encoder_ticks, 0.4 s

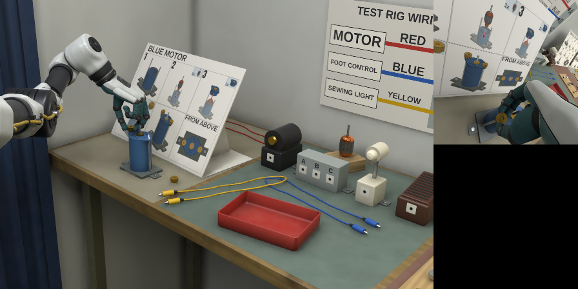R joints 70 -6 32 -39 -95 82, 671 -271 978, 0 0 -100, 15 -99 0, 15, tips 14 30 125, 23 60 125, 6 60 125, -10 40 65, -21 39 59. Torso joints 329. Base. Camera -661 -599 1477, 92 7 -38, 9 -100 2
2845,1980,2409,1600,963,2979,15,14,30,125,23,60,125,6,60,125,-10,40,65,-21,39,59,329,0,0,2048

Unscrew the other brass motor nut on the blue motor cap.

2845,1979,2412,1599,963,2973,0,16,42,122,23,55,124,6,55,123,-9,40,61,-21,39,56,329,0,0,2048
